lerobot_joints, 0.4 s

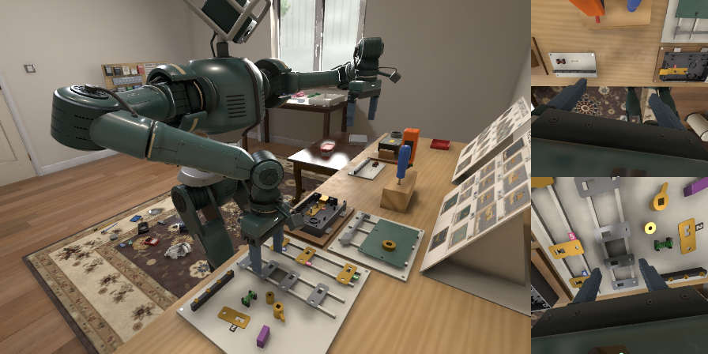R joints 102 60 -122 113 -93 68 -129, 405 -285 46, 0 0 -100, 1 -100 0, 66. L joints 89 55 -68 113 -81 110 -132, 401 237 246, -1 0 -100, -22 -98 0, 110. Torso joints 379. Base. Camera 699 -649 454, -57 71 -42, 79 61 -3
{"right_j1.pos": 101.5, "right_j2.pos": 60.0, "right_j3.pos": -122.1, "right_j4.pos": 112.6, "right_j5.pos": -93.0, "right_j6.pos": 67.6, "right_j7.pos": -129.1, "right_grip.pos": 60, "left_j1.pos": 89.3, "left_j2.pos": 54.6, "left_j3.pos": -68.5, "left_j4.pos": 113.4, "left_j5.pos": -81.3, "left_j6.pos": 109.7, "left_j7.pos": -132.4, "left_grip.pos": 100, "t1.pos": 379.5, "forward.pos": 0.0, "left.pos": 0.0, "turn_left.pos": 0.0}

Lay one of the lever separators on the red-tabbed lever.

{"right_j1.pos": 98.0, "right_j2.pos": 58.9, "right_j3.pos": -122.9, "right_j4.pos": 111.1, "right_j5.pos": -95.5, "right_j6.pos": 64.5, "right_j7.pos": -127.9, "right_grip.pos": 60, "left_j1.pos": 89.3, "left_j2.pos": 54.6, "left_j3.pos": -68.5, "left_j4.pos": 113.3, "left_j5.pos": -81.3, "left_j6.pos": 109.7, "left_j7.pos": -132.4, "left_grip.pos": 100, "t1.pos": 379.5, "forward.pos": 0.0, "left.pos": -0.1, "turn_left.pos": 0.0}
